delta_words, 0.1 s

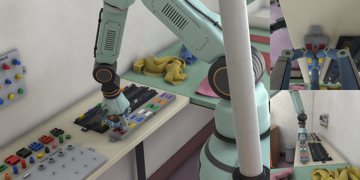R -106 827 1320, 12 98 17, -42 -11 90, 2, tips 0 -9 133, 9 6 133, -6 4 132. Base. Camera 855, -3 46 89, 100 7 0

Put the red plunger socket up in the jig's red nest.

R right 1 down 1 cw 2 close 2t500501499i498499498m500499499
